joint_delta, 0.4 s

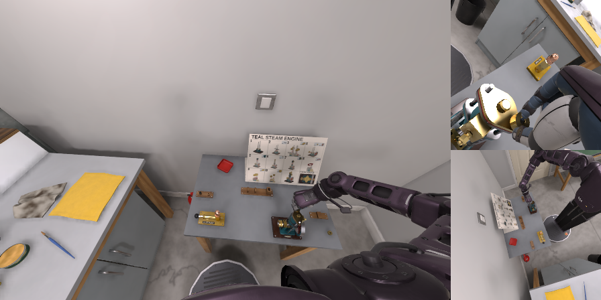R joints 25 78 -67 88 126 -51 -109, 305 -356 190, 1 0 -100, 3 100 0, 0, tips 9 30 103, 14 46 103, 5 37 56, -8 34 51, -17 34 46. Torso joints 869. Base. Camera 128 -19 828, 65 -11 -75, -17 -99 0

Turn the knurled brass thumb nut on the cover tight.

R382587485655667918714500t506521492i503485493m500500497r499501497l500500498 B500500500
